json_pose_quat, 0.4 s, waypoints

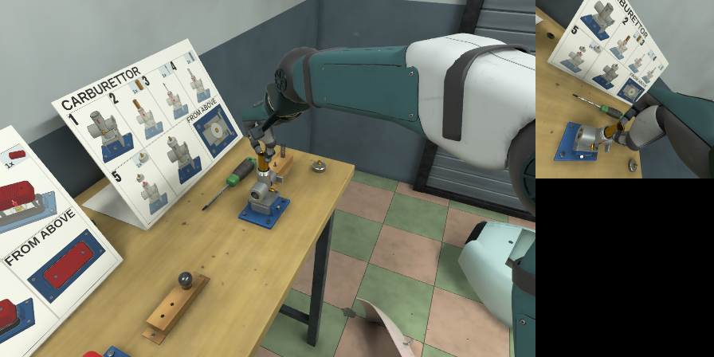R 640 131 154, 11 -11 -99, 93 37 6, 6, tips 15 33 124, 15 62 125, 7 45 62. Base. Camera 50 264 549, 77 -19 -60, -24 -97 -1
{"arm": {"position": [0.640, 0.131, 0.154], "rotation": [0.075, 0.561, 0.824, -0.015], "gripper": 0.006, "thumb": [0.015, 0.033, 0.124], "index": [0.015, 0.062, 0.125], "middle": [0.007, 0.045, 0.062]}, "base": [0.000, 0.000, 0.000]}

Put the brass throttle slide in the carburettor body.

{"arm": {"position": [0.640, 0.131, 0.135], "rotation": [0.078, 0.557, 0.827, -0.017], "gripper": 0.000, "thumb": [0.016, 0.041, 0.121], "index": [0.017, 0.053, 0.123]}}
